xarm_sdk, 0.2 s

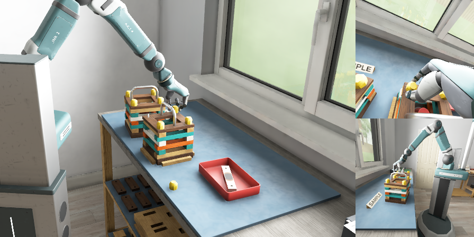R 371 -451 178, 24 15 -96, 16 -98 -11, 14, tips 14 26 125, 15 64 126, 7 44 73. Base. Camera -1036 -507 714, 92 3 -38, 4 -100 3
arm.set_servo_cartesian([370.8, -451.0, 177.6, -173.3, -15.2, 7.5])
arm.set_gripper_position(120)
arm.move_thumb(13.9, 25.5, 124.9)
arm.move_index(15.4, 64.0, 126.0)
arm.move_middle(6.6, 44.1, 72.5)
base.move(0.0, 0.0, 0.0)

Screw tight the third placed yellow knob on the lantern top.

arm.set_servo_cartesian([371.4, -450.7, 177.0, -173.6, -6.3, 21.5])
arm.set_gripper_position(195)
arm.move_thumb(14.9, 18.5, 124.9)
arm.move_index(15.4, 70.0, 126.0)
arm.move_middle(6.6, 44.2, 73.4)
